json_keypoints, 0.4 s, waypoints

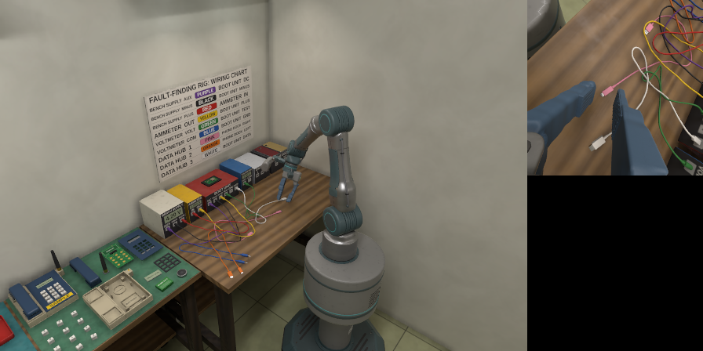R 388 -45 79, 2 47 -88, 93 32 19, 32. Base. Camera -512 1146 1087, 56 -66 -51, -77 -64 -1
{"arm": {"points": [385.7, -101.7, 184.6, 363.7, -53.1, 74.0, 412.1, -36.6, 83.8]}, "base": [0.0, 0.0, 0.000]}

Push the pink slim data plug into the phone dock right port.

{"arm": {"points": [361.0, -82.1, 167.9, 367.1, -17.0, 63.9, 416.8, -30.7, 71.3]}, "base": [0.2, -0.5, 0.000]}
